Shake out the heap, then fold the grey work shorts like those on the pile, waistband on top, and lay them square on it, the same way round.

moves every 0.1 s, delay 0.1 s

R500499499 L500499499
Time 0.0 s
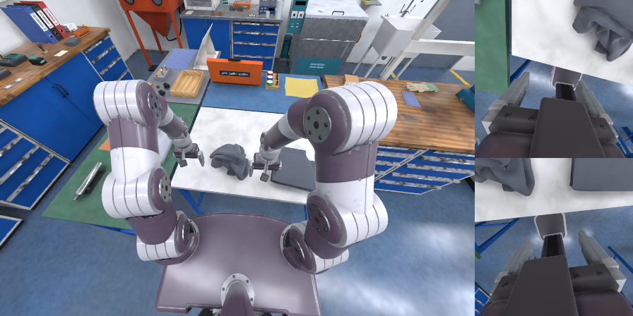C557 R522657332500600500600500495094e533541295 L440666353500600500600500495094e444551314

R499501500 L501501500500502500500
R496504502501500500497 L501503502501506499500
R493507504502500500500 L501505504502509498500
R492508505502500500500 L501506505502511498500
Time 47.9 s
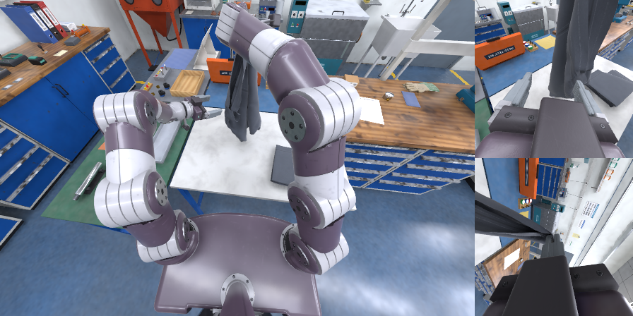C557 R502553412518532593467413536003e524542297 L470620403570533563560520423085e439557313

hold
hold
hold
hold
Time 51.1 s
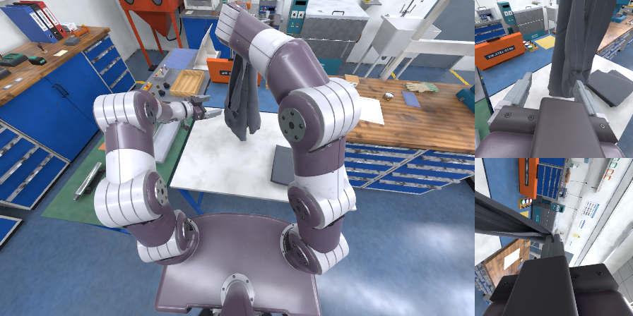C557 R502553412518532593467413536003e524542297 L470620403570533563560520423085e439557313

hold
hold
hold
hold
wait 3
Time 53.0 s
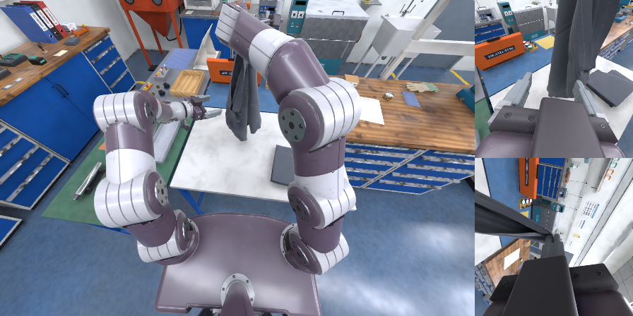C557 R502553412518532593467413536003e524542297 L470620403570533563560520423085e439557313

hold
hold
hold
hold
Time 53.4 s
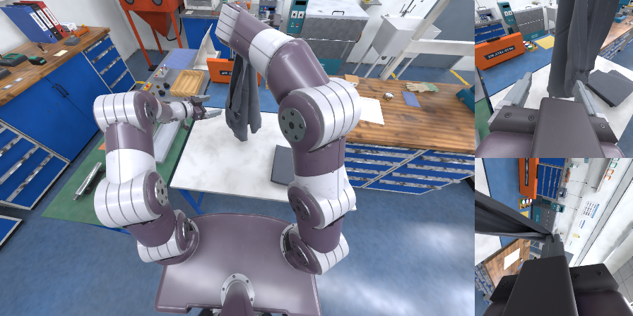C557 R502553412518532593467413536003e524542297 L470620403570533563560520423085e439557313

hold
hold
hold
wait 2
L502501495498497501500
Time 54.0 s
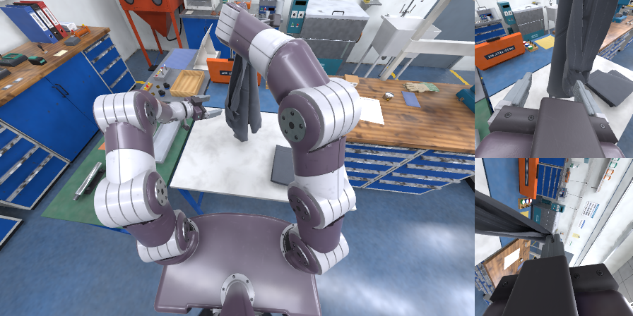C557 R502553412518532593467413536003e524542297 L470620403570533563560520423085e439557313

L502503492495494501500
L503503489494493501500
L503503488494493502503
L503504487493492502500
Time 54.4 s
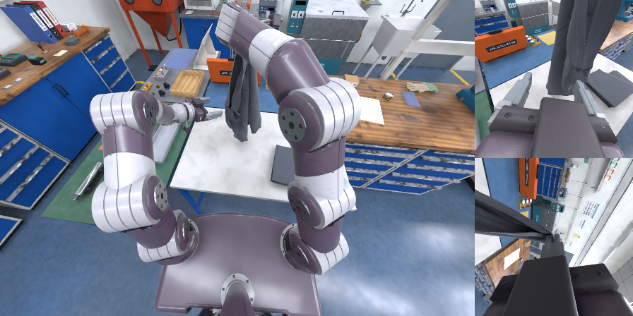C557 R502553412518532593467413536003e524542297 L470621401565538566565516426085e441554310

L504505487491491502500
L504506487491490503495
L505506487491489503500
L506506486490489503500
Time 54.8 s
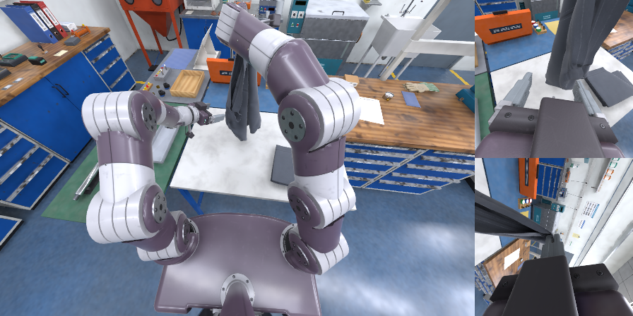C557 R502553413518532593467413536003e524542297 L471624396554548569575510434083e445550304

L506506486489489503500
L506506486489488503500
L507505487489488503500
L507505488489488503503
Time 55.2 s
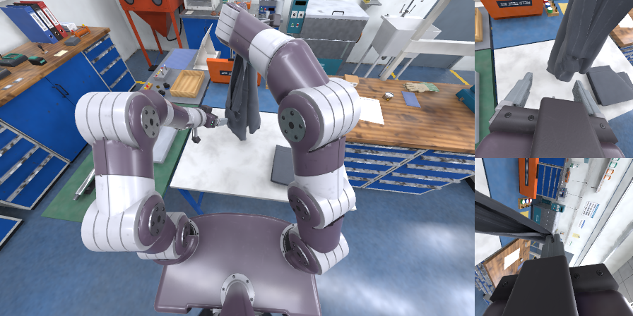C557 R502553413518532593467413536003e524542297 L474627390537563568586503450083e450545297

L508505489489487503497
L509505491491487502500
L509503493494488502500
L508500496499490501500
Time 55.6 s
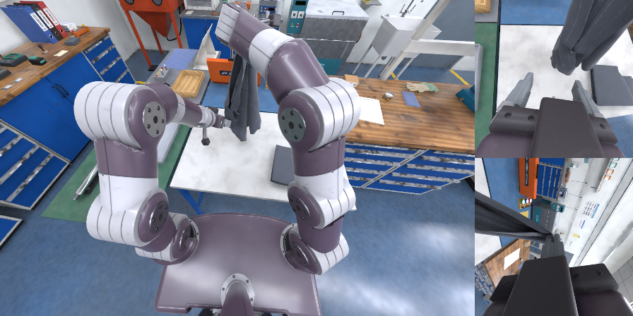C557 R502553413518532593467413536003e524542297 L477630386522574564595500468080e455541297

L507500497504492500500
L506500496506494500500
L507500496507493500503
L509501497508491501500e505520488
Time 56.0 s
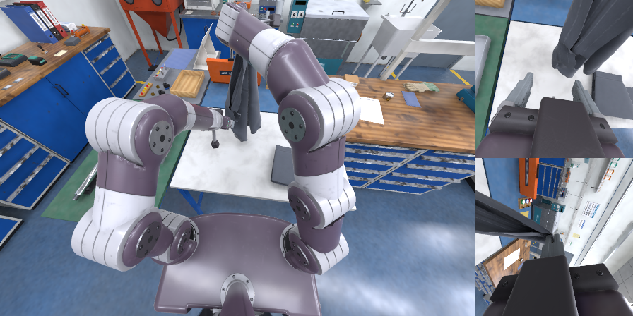C557 R502553413518532593467413536003e524542297 L480630385513570570598502480081e456550289

Re500501501 L511501498510490500495e508512495
L513499499511490499500e509510499
L514498499510490499500
L513499497509490500500
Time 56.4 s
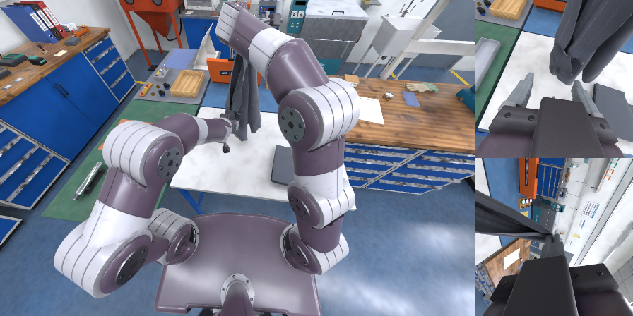C557 R502552413518532593467413536003e524542298 L484630385503560580600504493078e459553288

L512498497509491500500e514506506
L512498497509491500500e517505508
L512498498509492500503e518505509
Re500499500 L511499498508492500500e518504510
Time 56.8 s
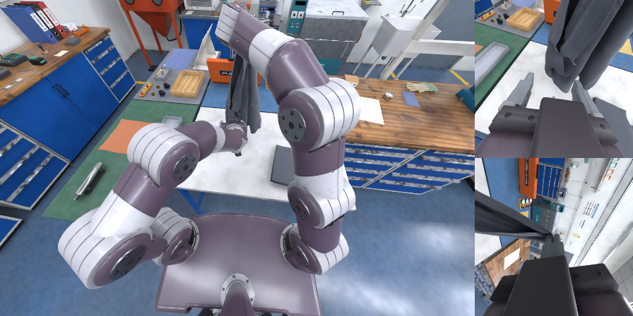C557 R502553413518532593467413536003e524542298 L490630384491549587600504509078e465557290

L511498499507493500495e517506508
L510498499507494500500e515509505
L509498498506494500500e514509505
L508498498505494500500e513508504
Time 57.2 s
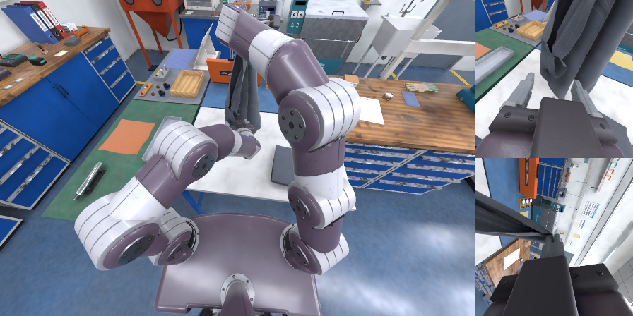C557 R502553413518532593467413536003e523542297 L495630384480538590598501522076e474561294

L505498499504496500500e509506503
Le503502501
L500499498
hold
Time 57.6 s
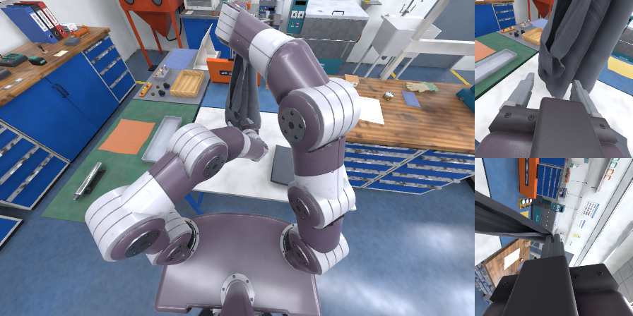C557 R502553413518532593467413536003e523542297 L497629384475534591596500526076e476562294

hold
L500499499
hold
L499499499
hold
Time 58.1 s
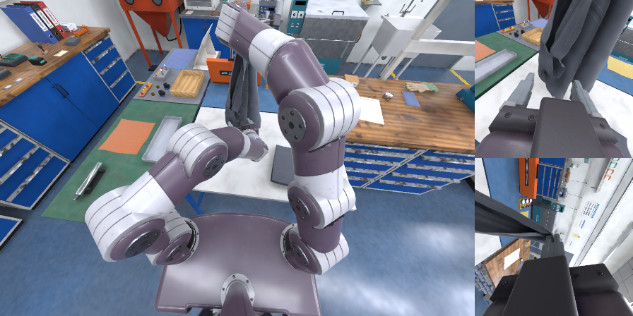C557 R502553413518532593467413536003e523542297 L497629384475534591597500526076e476562294

hold
hold
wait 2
L499501503500500500503
L497502507500500500497
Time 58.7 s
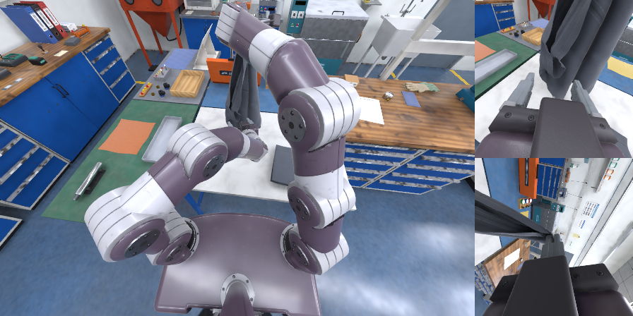C557 R502553413518532593467413536003e523542298 L496629384475534591597500526076e476562295

L496503510
L495504512500500500497
L495504513
L494505514
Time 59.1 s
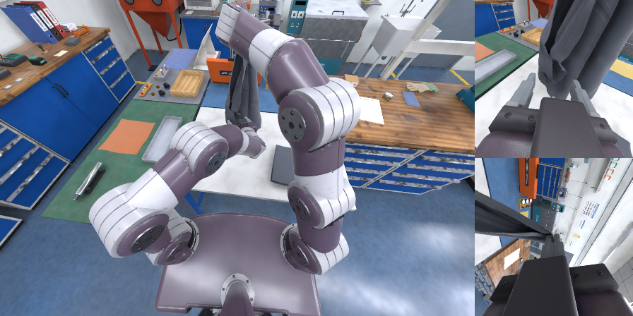C557 R502553413518532593467413536003e523542297 L495631389475534591596501526071e476564299

L495504515
L495504515500501499496
L495504513
L495503512501500500500
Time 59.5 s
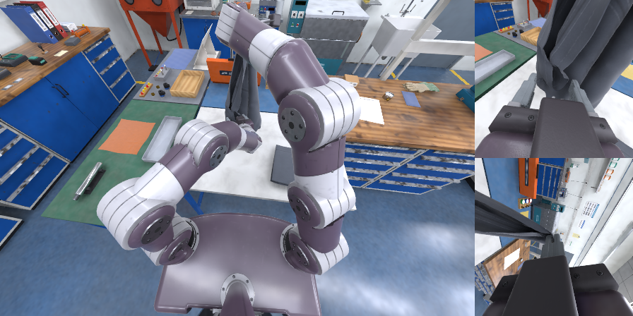C557 R502553413518532593467413536003e523542297 L492634397476535591597500526067e476567303

L496503510
L496502508500500500497
L498501503
L500499500
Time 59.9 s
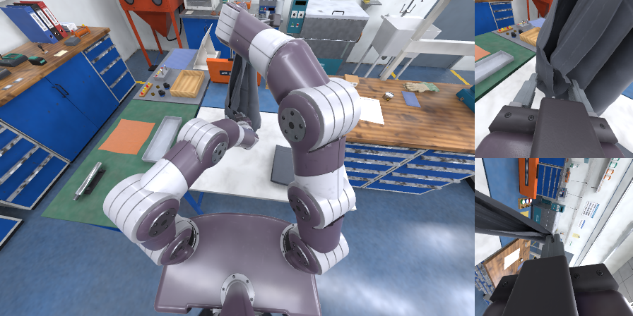C557 R502553413518532593467413536003e523542297 L491635401475534591597500526064e476569306

hold
hold
hold
L500499499500500500505
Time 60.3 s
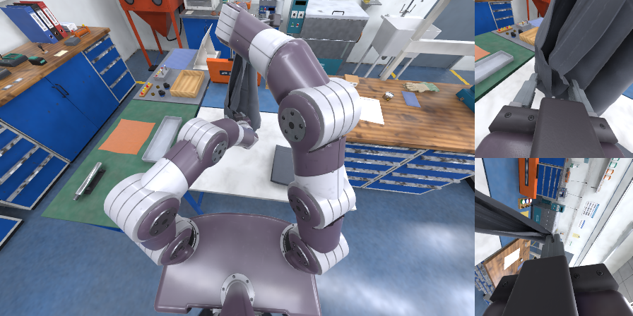C557 R502553413518532593467413536003e523542297 L491635401476534591597500526064e476569306

hold
L500499498500500500497
hold
hold
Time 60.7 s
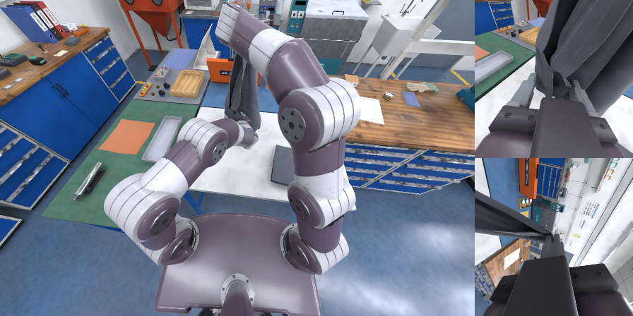C557 R502553413518532593467413536003e523542297 L491635401476534591597500526066e476569306

L500499499
hold
hold
hold
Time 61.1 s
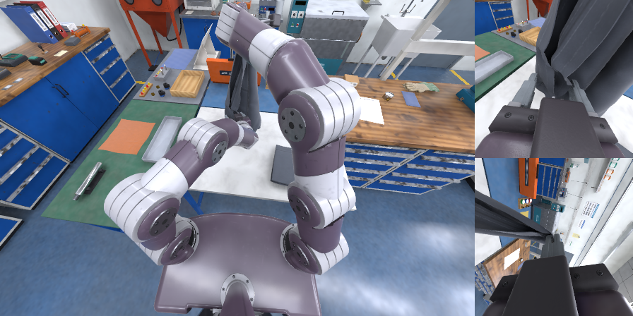C557 R502553413518532593467413536003e523542297 L491635401476534591597500526066e476569306

hold
hold
hold
hold
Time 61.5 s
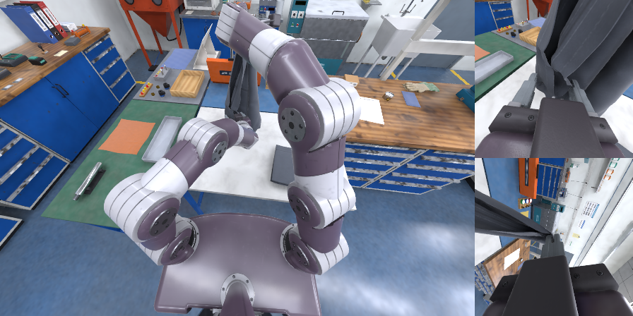C557 R502553413518532593467413536003e523542297 L491635401476534591597500526066e476569306

hold
hold
hold
hold
